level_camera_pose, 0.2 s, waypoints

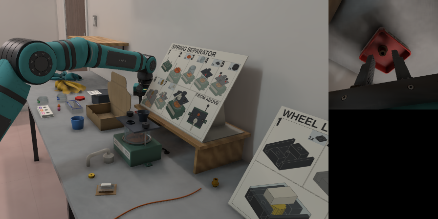R -70 410 1226, 3 99 13, -100 3 2, 34. Camera 463, 2 32 95, 100 -5 0
R483603556503599513400503502034

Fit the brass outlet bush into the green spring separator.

R481589557
